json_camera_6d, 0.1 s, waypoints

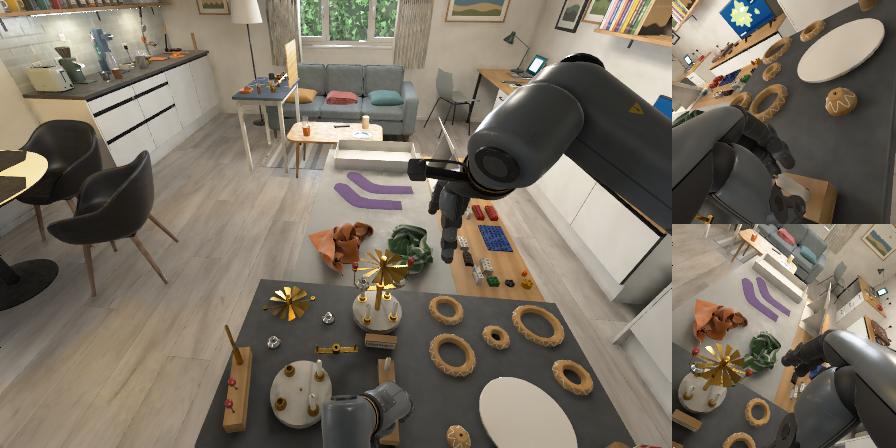R 175 8 487, 0 79 62, 17 -61 78, 96, tips 17 -13 122, 29 106 123, 6 107 125, -18 107 121. L 118 418 635, 6 75 66, -77 45 -45, 28, tips 17 -25 123, 25 -68 124, 6 -69 124, -13 -40 67. Base. Camera 791, 0 -79 -62
{"right": {"position": [0.175, 0.008, 0.487], "rotation": [-0.985, -0.107, 0.136, 0.173, -0.606, 0.776], "gripper": 0.096, "thumb": [0.017, -0.013, 0.122], "index": [0.029, 0.106, 0.123], "middle": [0.006, 0.107, 0.125], "ring": [-0.018, 0.107, 0.121]}, "left": {"position": [0.118, 0.418, 0.635], "rotation": [0.636, 0.476, -0.607, -0.769, 0.455, -0.449], "gripper": 0.028, "thumb": [0.017, -0.025, 0.123], "index": [0.025, -0.068, 0.124], "middle": [0.006, -0.069, 0.124], "ring": [-0.013, -0.040, 0.067]}, "base": [0.000, 0.000, 0.000]}

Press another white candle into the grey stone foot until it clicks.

{"right": {"position": [0.174, 0.008, 0.488], "rotation": [-0.985, -0.107, 0.136, 0.173, -0.606, 0.776], "gripper": 0.096, "thumb": [0.017, -0.013, 0.122], "index": [0.029, 0.106, 0.124], "middle": [0.006, 0.107, 0.125], "ring": [-0.018, 0.107, 0.121]}, "left": {"position": [0.118, 0.418, 0.633], "rotation": [0.637, 0.475, -0.607, -0.768, 0.453, -0.452], "gripper": 0.016, "thumb": [0.017, -0.031, 0.123], "index": [0.025, -0.062, 0.124], "middle": [0.006, -0.062, 0.124], "ring": [-0.013, -0.040, 0.067]}, "base": [0.000, 0.000, 0.000]}
